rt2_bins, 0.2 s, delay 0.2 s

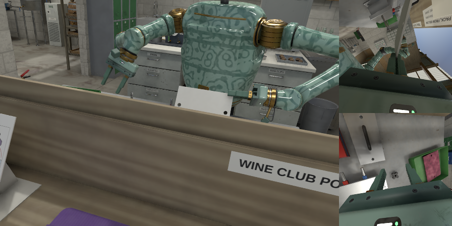R 571 -176 188, 37 -29 -89, 36 -84 42, 55. L 334 215 205, 38 -92 -5, 76 29 59, 3. Base. Camera 1197 553 527, -74 -52 -42, -60 80 7

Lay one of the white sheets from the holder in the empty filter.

0 124 167 124 143 137 125 128 125 104 122 138 101 128 255 128 128 128
